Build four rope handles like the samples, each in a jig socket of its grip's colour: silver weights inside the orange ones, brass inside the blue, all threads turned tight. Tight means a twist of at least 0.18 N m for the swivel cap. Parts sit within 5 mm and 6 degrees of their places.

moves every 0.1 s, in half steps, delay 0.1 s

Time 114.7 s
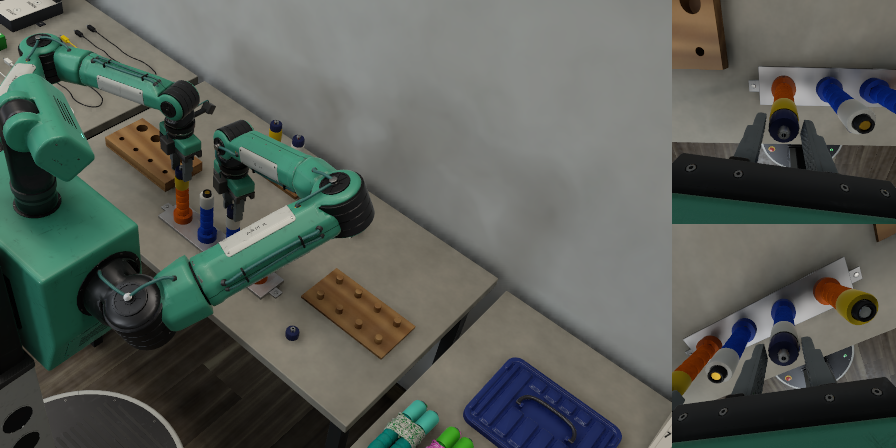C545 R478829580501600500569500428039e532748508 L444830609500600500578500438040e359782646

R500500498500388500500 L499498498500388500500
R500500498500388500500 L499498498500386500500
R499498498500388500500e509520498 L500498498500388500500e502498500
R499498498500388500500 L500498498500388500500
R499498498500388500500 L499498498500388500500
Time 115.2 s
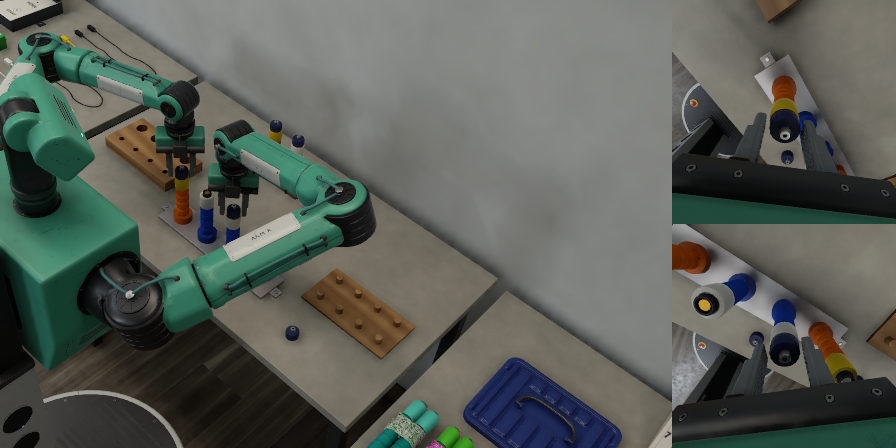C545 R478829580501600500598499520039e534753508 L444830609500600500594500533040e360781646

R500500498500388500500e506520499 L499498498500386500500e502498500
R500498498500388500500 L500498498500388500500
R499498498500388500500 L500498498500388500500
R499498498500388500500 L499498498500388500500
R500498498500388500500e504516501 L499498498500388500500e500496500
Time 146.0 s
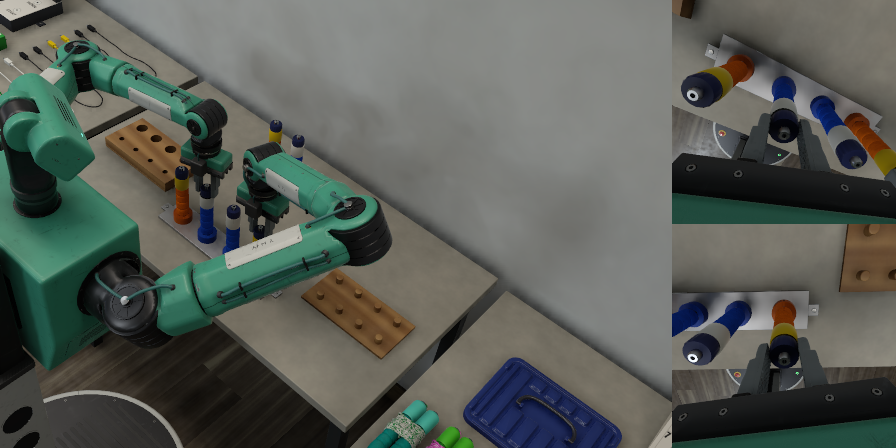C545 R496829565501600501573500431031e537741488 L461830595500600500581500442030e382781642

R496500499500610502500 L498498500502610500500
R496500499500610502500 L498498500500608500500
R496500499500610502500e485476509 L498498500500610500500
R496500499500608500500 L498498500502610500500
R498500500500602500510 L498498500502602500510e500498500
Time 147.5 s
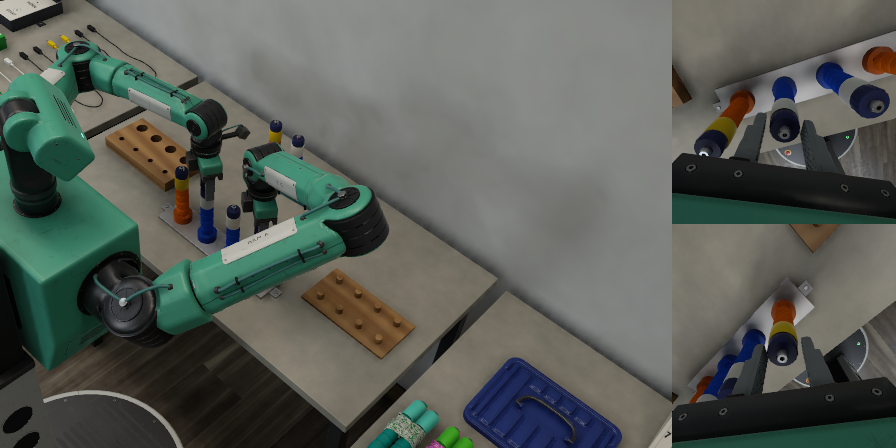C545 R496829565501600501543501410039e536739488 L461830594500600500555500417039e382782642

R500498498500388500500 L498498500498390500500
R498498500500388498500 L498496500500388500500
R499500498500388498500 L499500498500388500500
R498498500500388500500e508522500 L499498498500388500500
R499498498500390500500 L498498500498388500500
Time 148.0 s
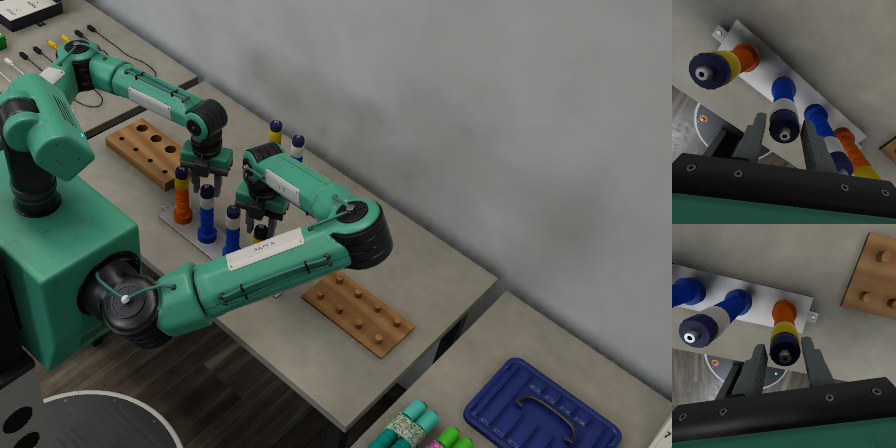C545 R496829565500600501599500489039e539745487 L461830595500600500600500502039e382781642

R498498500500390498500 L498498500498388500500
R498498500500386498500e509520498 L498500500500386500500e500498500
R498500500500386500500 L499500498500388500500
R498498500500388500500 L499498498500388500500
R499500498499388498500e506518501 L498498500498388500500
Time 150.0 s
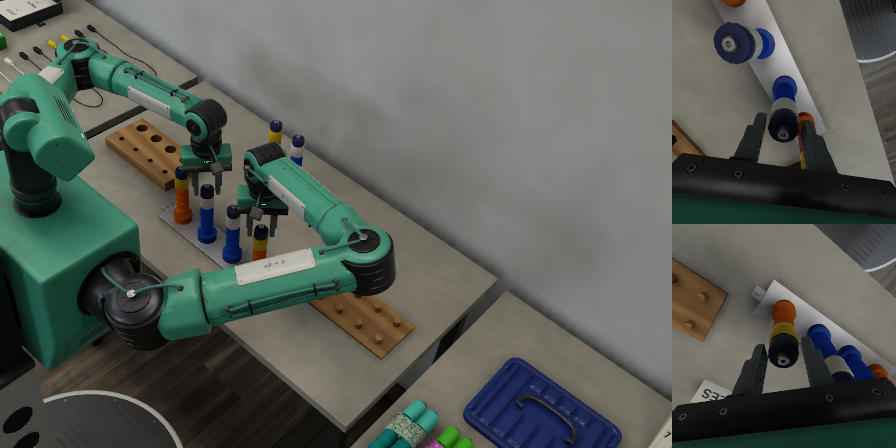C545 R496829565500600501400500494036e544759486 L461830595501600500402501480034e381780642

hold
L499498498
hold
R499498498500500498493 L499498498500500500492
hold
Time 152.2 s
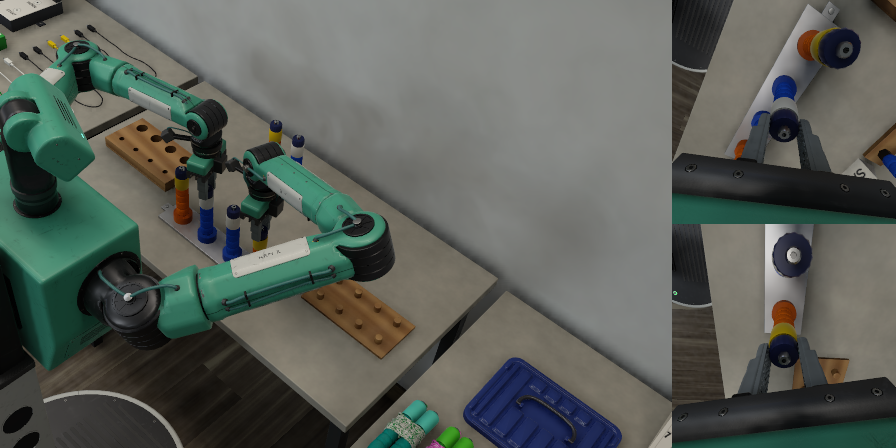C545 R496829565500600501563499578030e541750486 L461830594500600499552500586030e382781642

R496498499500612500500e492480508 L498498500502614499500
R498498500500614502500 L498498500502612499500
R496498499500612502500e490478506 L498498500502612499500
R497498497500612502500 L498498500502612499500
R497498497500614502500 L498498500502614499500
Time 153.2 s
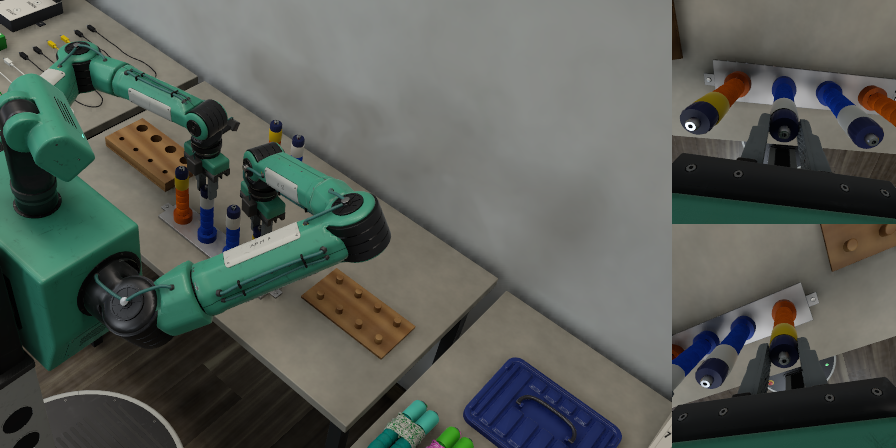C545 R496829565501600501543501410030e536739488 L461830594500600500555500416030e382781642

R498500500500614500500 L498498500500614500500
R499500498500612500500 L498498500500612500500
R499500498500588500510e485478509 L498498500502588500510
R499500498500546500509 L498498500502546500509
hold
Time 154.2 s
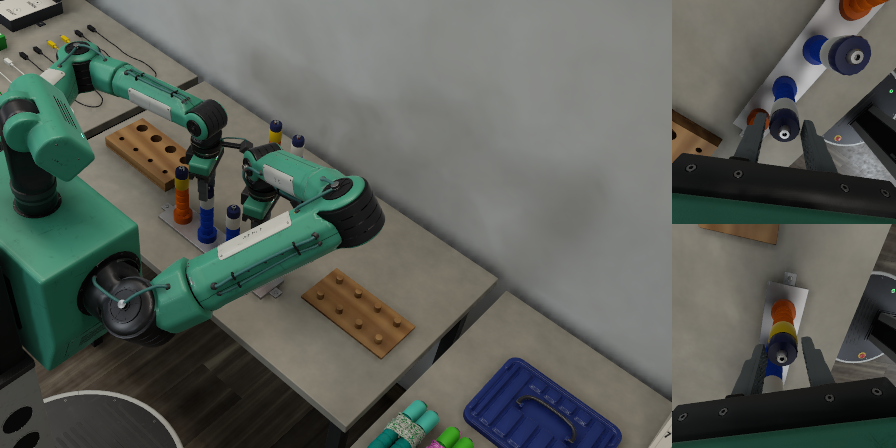C545 R496829565500600501484501401039e534735489 L461830595500600500497500400039e382781642

R500500498500388498500 L498500500500388500500
R499498498500388498500 L499498498500388500500
R498498500500388500500e513526499 L499498498500388500500e502498499
R498498500500388500500 L498498500498388500500
R499498498500386498500 L498498500498386500500
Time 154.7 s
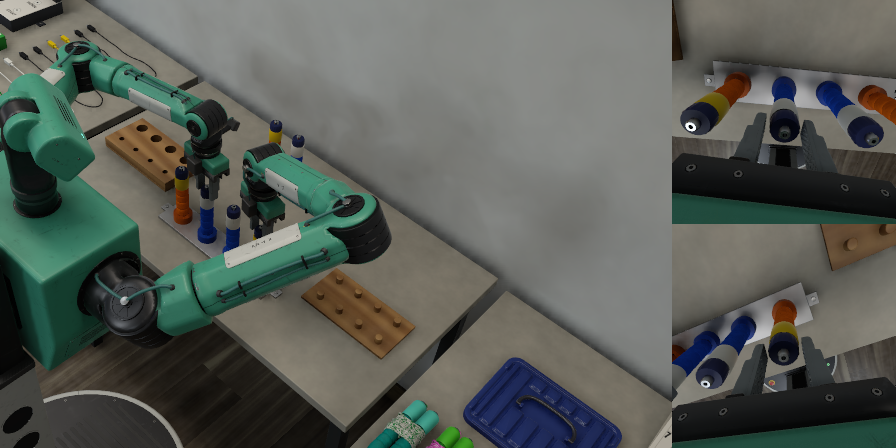C545 R496829565500600501575501433039e538743488 L461830595500600500583500444039e382782642

R499498498500388498500e508522500 L498500500500388500500
R498498500500388498500 L499500498500388500500e504496499
R500500500500390500500 L499498498500388500500
R499498498500388500500e508522500 L498496500498386500500
R499498498500388498500 L500496500499388498500
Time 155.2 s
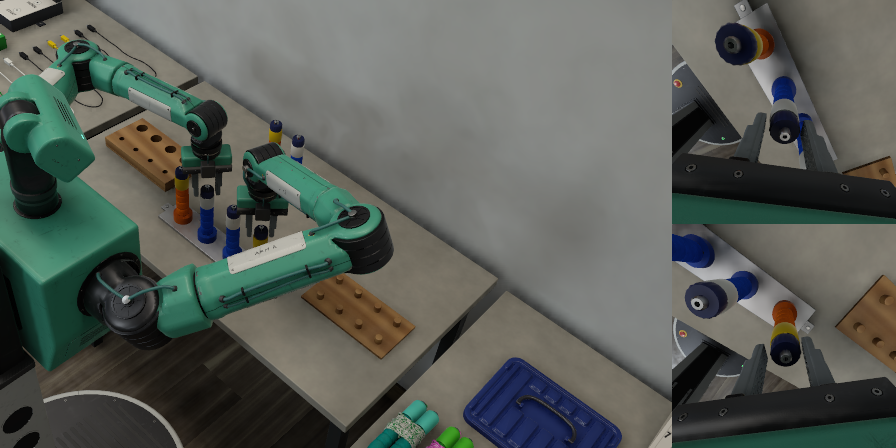C545 R496830565500600501596500527039e540748487 L461830595500600500591500540039e382781642

R498498500500386498500 L498500500500388500500
R498500500499386498500e505520503 L497500497500388500500
R500498500500388500500 L499498498498388500500
R498498500500390500500e504516501 L498498500498388500500e500496500
R499498498500388498500 L498498500498388500500
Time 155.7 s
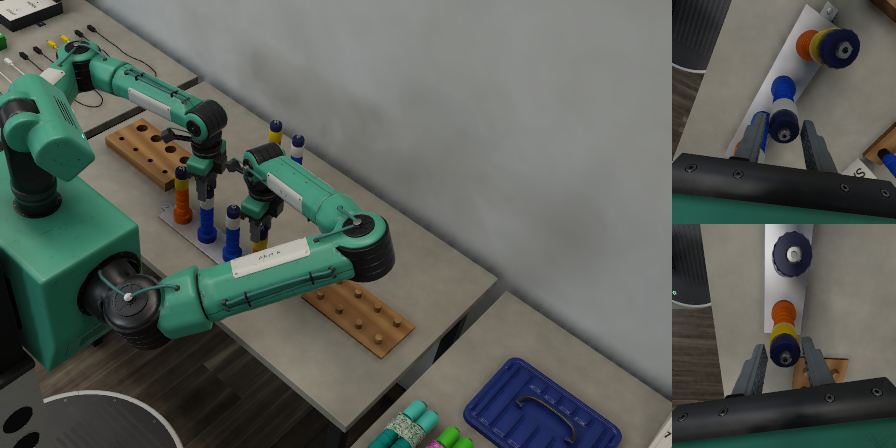C545 R496829565500600501528499596039e542753486 L461830595501600500515500599039e382781642

R499498498500388498500 L498498500500388500500
R499498498498388500500e503514503 L499498498500388500500
R498500500498388500500 L499498498500388500500
R498498500500388498500 L498498500499388498500
R498498500500388498500e504514501 L498498500499388498500e498498501
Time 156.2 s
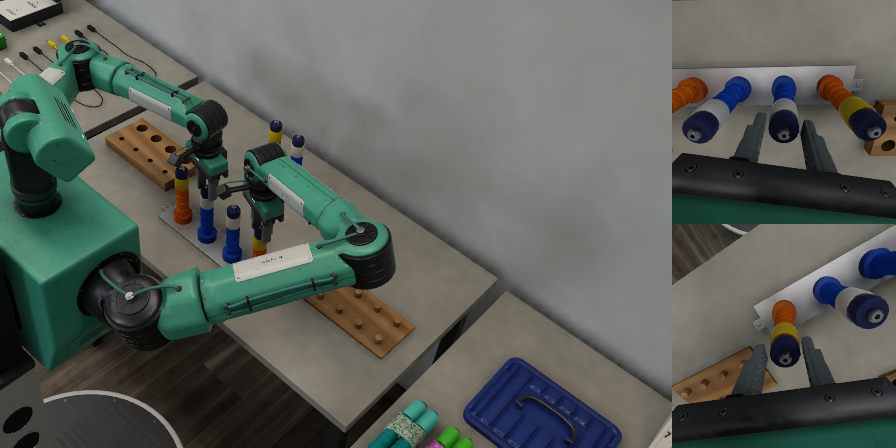C545 R496830565500600501434500575039e543757486 L461830594500600501424500565039e382782642

R498498500500388498500 L498498500498388500500
R498498500499388498500 L499498498498388500500
R499500498498412500500e501508504 L499500498500412500500
R498498500500454500500 L498498500500454500500
L498498500
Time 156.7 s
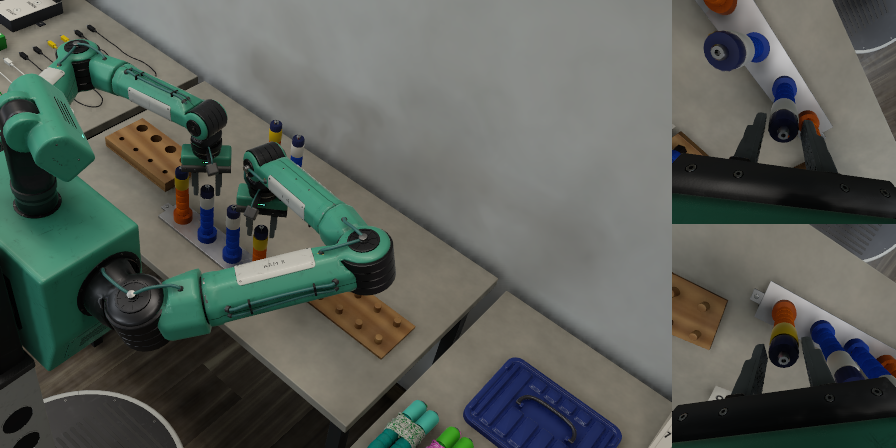C545 R496830565500600501400500496039e543759486 L461830594500600500402500483039e382781642

hold
R499498498500502500485 L498498500500502500485
hold
hold
hold
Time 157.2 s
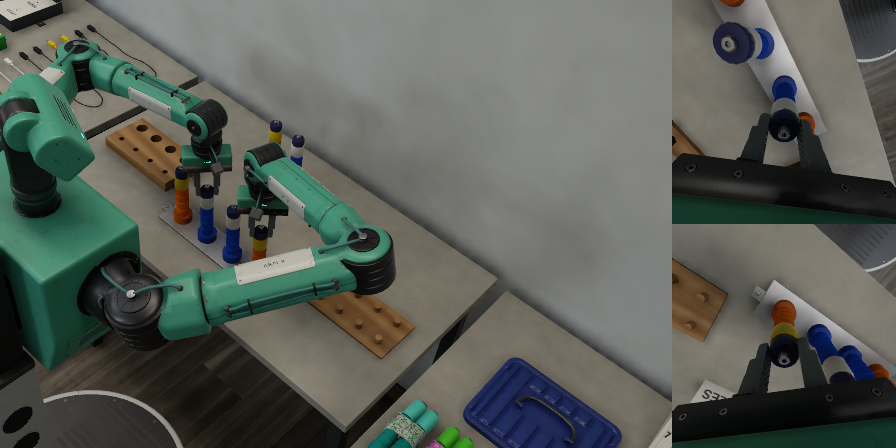C545 R496829565500600501400500494030e543759486 L461830595500600500402500481031e382781642

R498498500500500500493
R498498500500500500504 L499498498500500500492
hold
hold
hold
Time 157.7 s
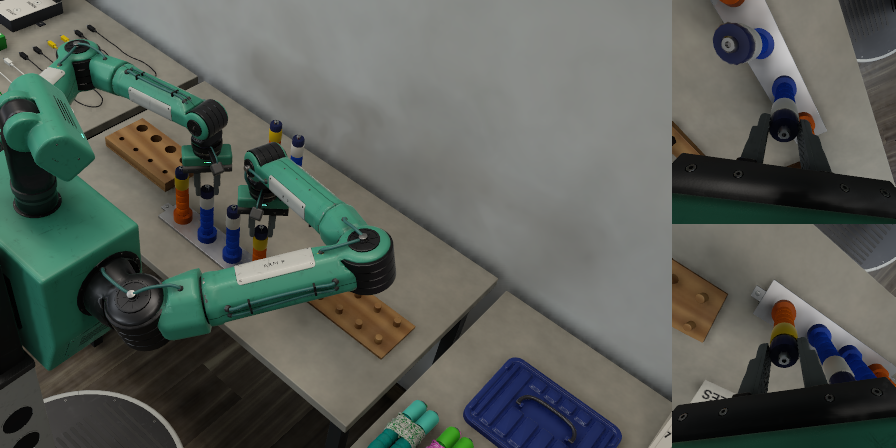C545 R496829565500600501400500494030e543759486 L461830595500600500402500481031e382781642

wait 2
R498498500500542500500 L498498500500542498500
R498500500500584500500 L498498500500584500500e500498500
R499500498500606500500 L498498500502606500500
R499500498500606500500e497488503 L499498498502606500500
R499500498500606500500 L498498500502606500500
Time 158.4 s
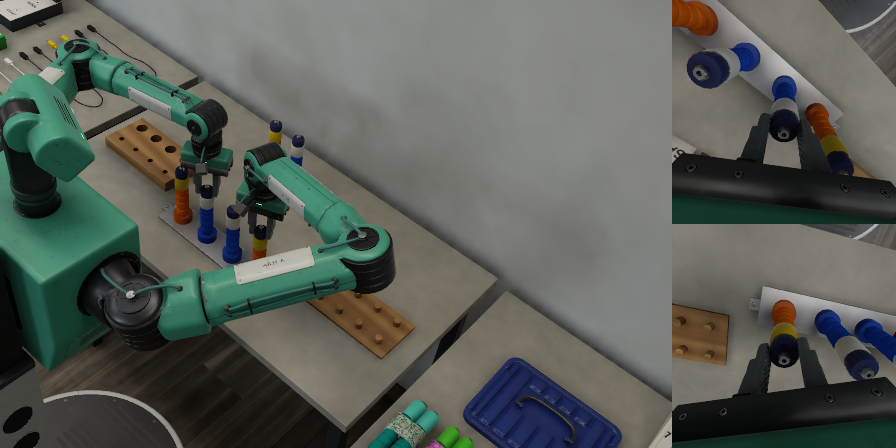C545 R496829565500600501413500550030e543757486 L461830595500600500407500537031e382781642

R498500500500606500500e494484507 L498498500502608500500
R498500500500606500500 L498498500502606500500
R498500500500606500500 L498498500502606500500
R499500498502608500500e495488503 L498498500502608500500e500498500
R499500498502608500500 L498498500502608500500
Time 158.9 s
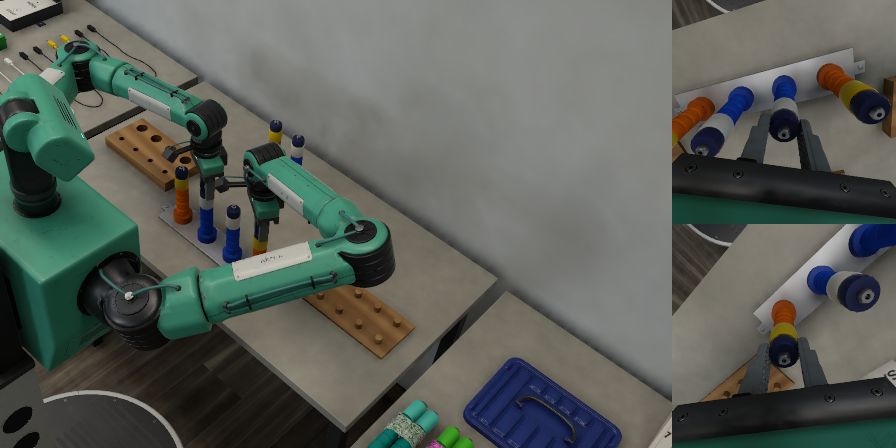C545 R496830565501600501490499600030e542753487 L461830594501600500477500597031e382782642

R499500498501606502500 L498498500502606500500
R498500500500606502500e495486505 L498498500502606500500
R496500499500608502500 L498498500502608500500
R496500499500606500500 L498498500502606499500e500496498
R496500499500608500500 L498498500502608499500
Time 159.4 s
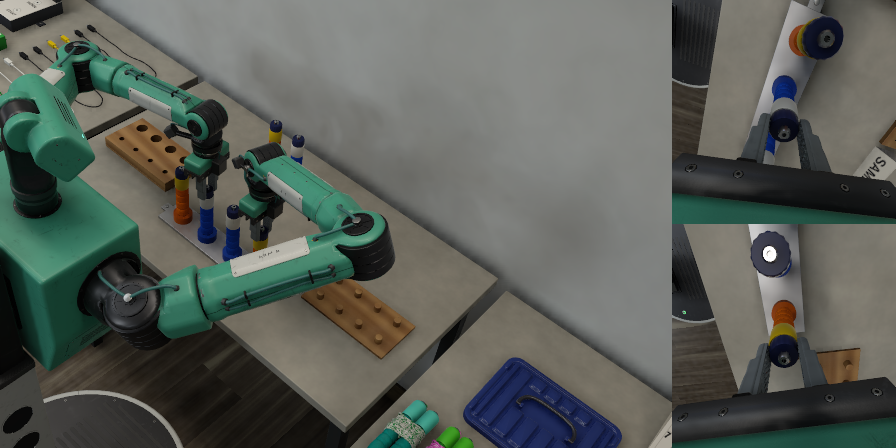C545 R496830565501600501576499565030e540749487 L461830594500600499566500575031e382782642

R499500498501608502500e493484504 L498498500502608499500
R499500498501606502500 L498498500502606499500
R496500499500606502500 L498498500502606499500
R496500499500606500500e492484508 L498498500502606499500
R496500499500606500500 L498498500502606499500
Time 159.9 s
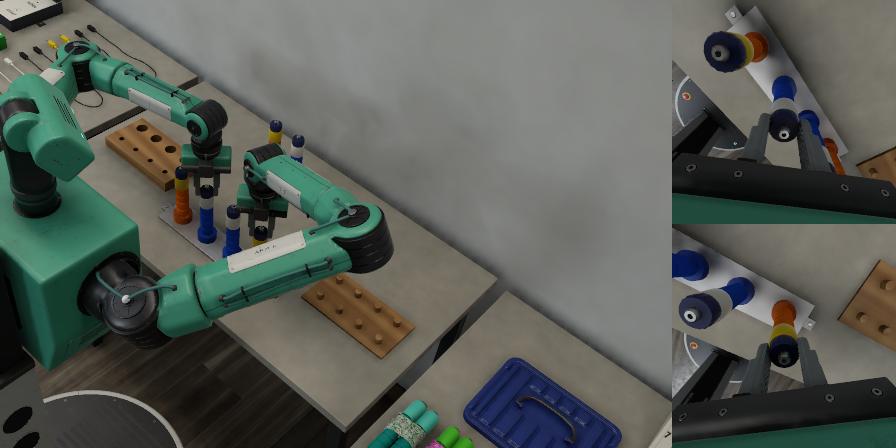C545 R496830565501600501597499475030e539745488 L461830594500600500599500489031e382782642

R496500499501606502500e490480506 L498498500502606499500e500496500
R496500499501606502500 L498498500502606499500
R496500499500608502500 L500498500502608500500
R496500499500604502500 L500498500502604500500
R498500500500582502500e490484506 L498498500500582500500
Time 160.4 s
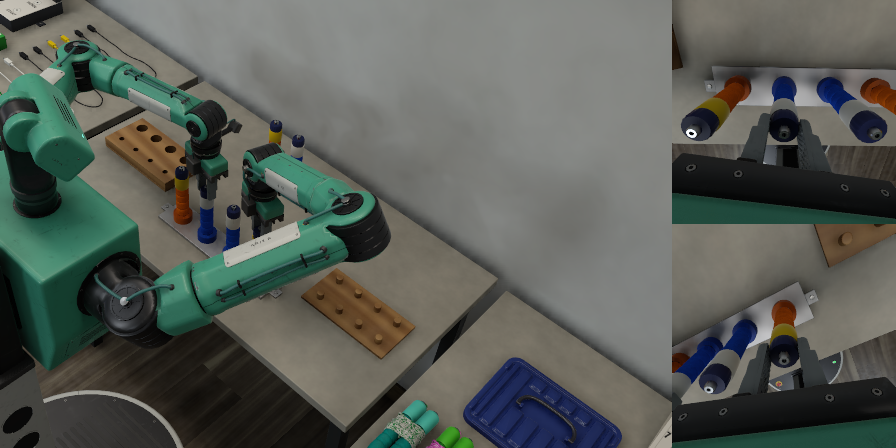C545 R496830565501600501536500407030e536739489 L461830594500600500548500412031e382782642

R499500498500554500500 L498498500500554500500
R499500498500530500500 L498498500500528500500
L498498500500512500500
hold
hold
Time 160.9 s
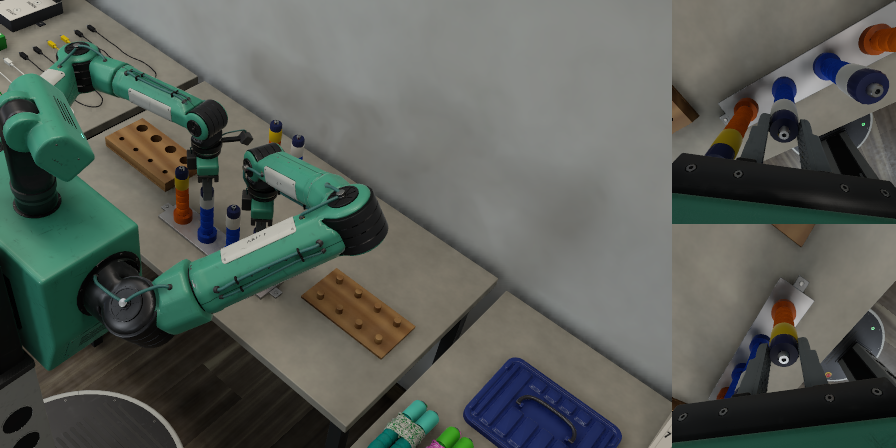C545 R496830565500600501503501400031e535737489 L461830595500600500516500401031e382783642

R498500500500502500515 L499498498502502500515
hold
hold
hold
R499494498 L496496499
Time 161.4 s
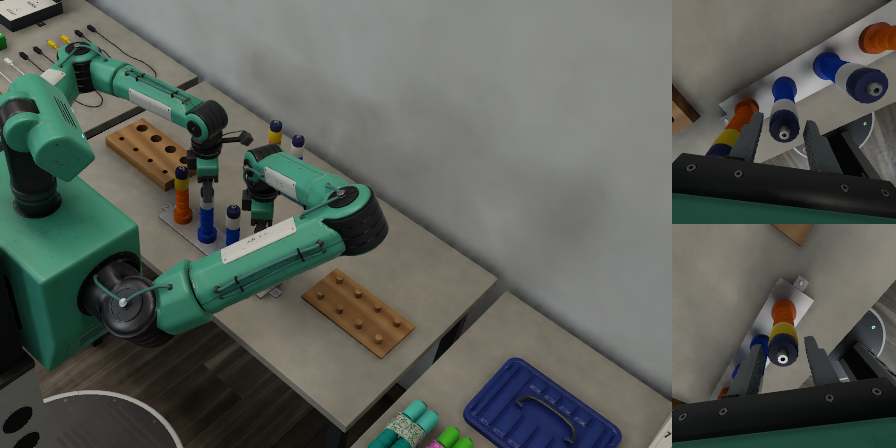C545 R496830565500600501502501400046e535737489 L461830595500600501516501401046e382782642

R499484498 L496484499
R499470498e499498498 L498468500e498480500
R498448500e493480488 L499442498e500466500
R497428495 L494422499e498456500
R498418483 L475416500
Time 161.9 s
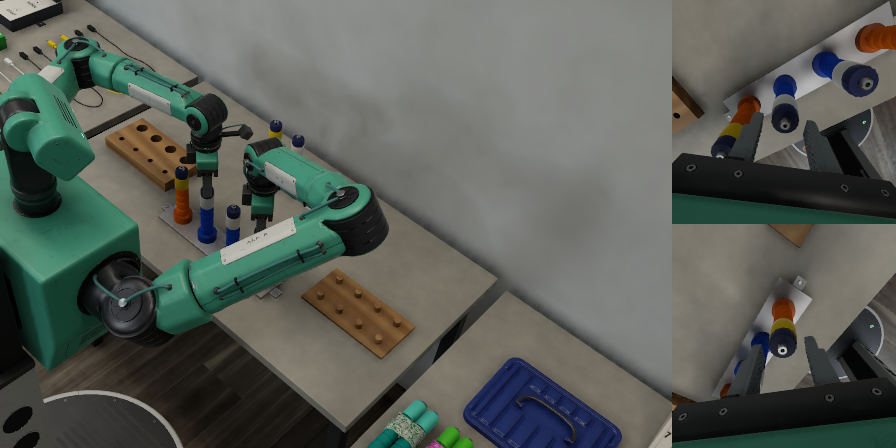C545 R496822565500600501502501400046e534733485 L461822595500600501516500401046e382776642

R500418465 L452420503
R504432443 L427434505
R504448425 L411450509
R504468417 L403470509
R504484417 L405486508
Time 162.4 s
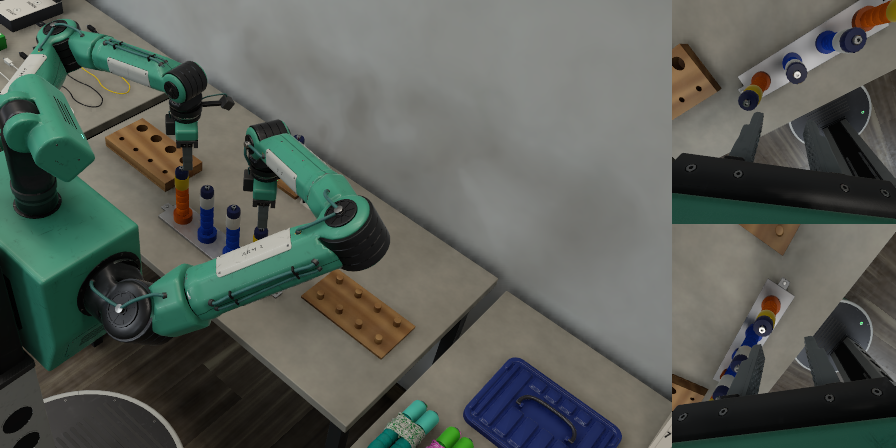C545 R497805552500600501502501400046e534730466 L445805596501600501516501401046e366770644

R503500437 L426500507
R502506459 L452508505e452506505
R500506482 L477508501e479502501
L492504500e494500501
hold
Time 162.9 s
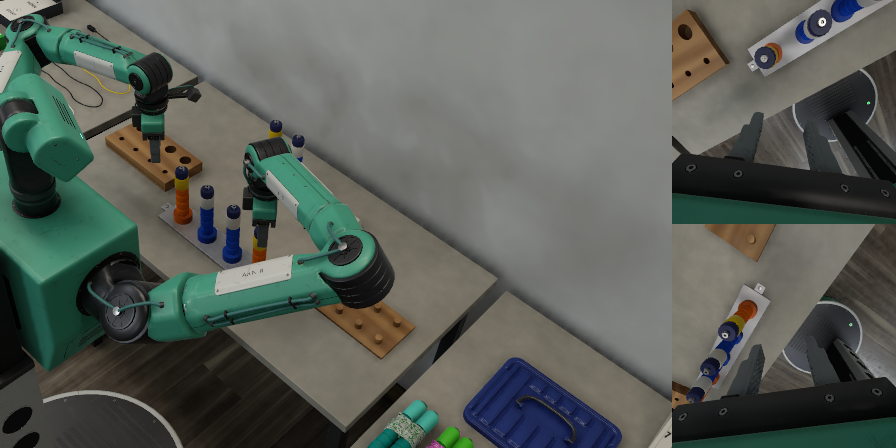C545 R497805541500600501502501400046e535732456 L432805597500600501516501401046e355770645

hold
hold
hold
R498500500
hold
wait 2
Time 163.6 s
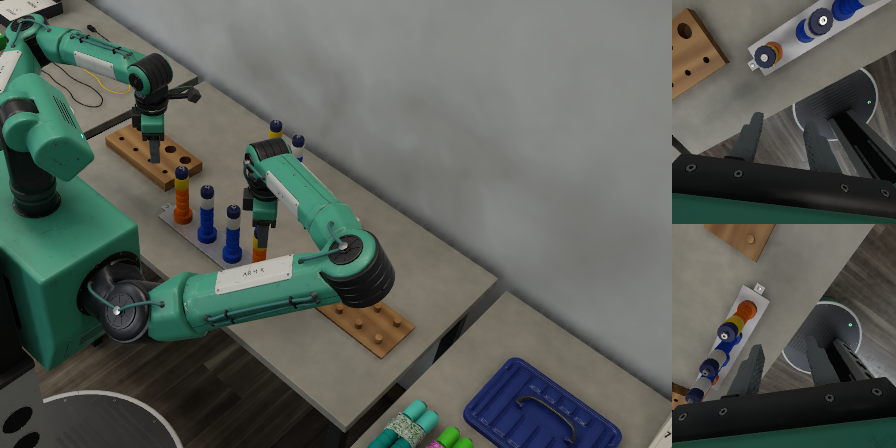C545 R497805541500600501502501400046e536732457 L432805597500600501516501401046e355770645

hold
hold
hold
hold
hold
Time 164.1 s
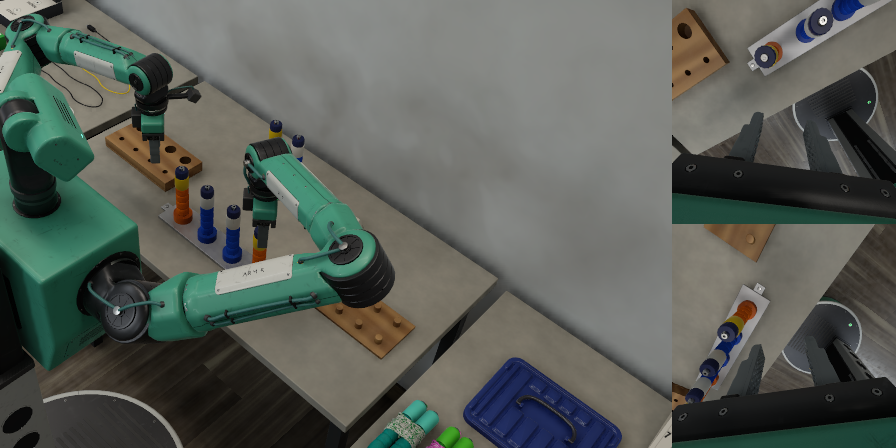C545 R497805541500600501502501400046e536732457 L432805597500600501516501401046e355770645

hold
hold
hold
hold
hold
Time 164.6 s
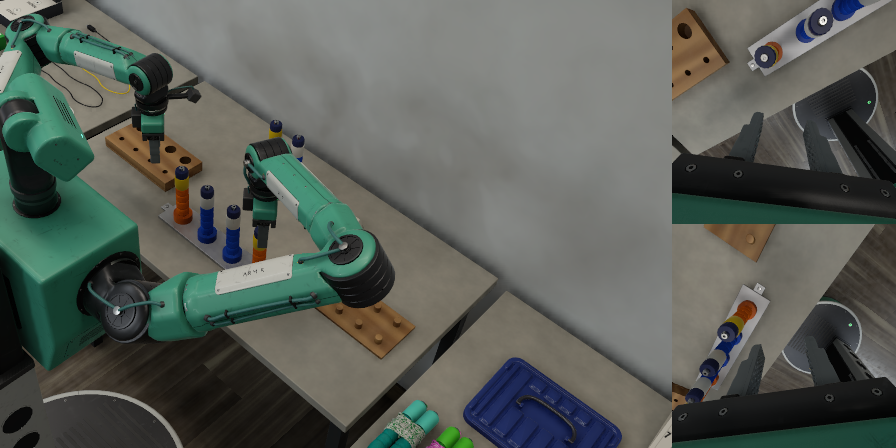C545 R497805541500600501502501400046e536732457 L432805597500600501516501401046e355770645

done
